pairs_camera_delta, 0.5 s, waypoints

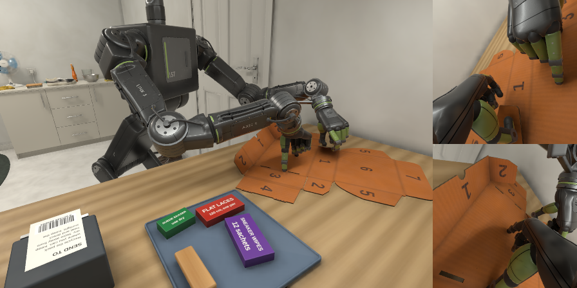R 240 52 750, 11 93 34, 56 -34 76, 75, tips 15 -16 121, 15 105 124, 6 44 74, -10 40 66, -21 39 60. L 381 19 789, 17 95 27, -6 -26 96, 26, tips 17 -19 106, 17 -75 108, 6 -44 74, -10 -40 66, -22 -39 60. Base. Camera 349, -3 -93 -38

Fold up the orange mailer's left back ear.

R: position x=-4 y=+21 z=+6 rotation rx=+0.2 ry=-0.9 rz=+0.6 grip=-15 thumb thumb_x=-2 thumb_y=+11 thumb_z=+2 index index_x=+3 index_y=-14 index_z=+3 middle middle_x=+0 middle_y=+0 middle_z=+0 ring ring_x=-1 ring_y=+0 ring_z=+0 little little_x=+0 little_y=+0 little_z=+0 | L: position x=+2 y=+3 z=+0 rotation rx=-0.1 ry=-1.8 rz=-0.7 grip=+1 thumb thumb_x=-1 thumb_y=+1 thumb_z=+1 index index_x=+0 index_y=+0 index_z=+0 middle middle_x=+0 middle_y=+0 middle_z=-1 ring ring_x=+0 ring_y=+0 ring_z=+0 little little_x=+1 little_y=+1 little_z=+0 | base forward=+0 left=+0 turn_left=+0.0
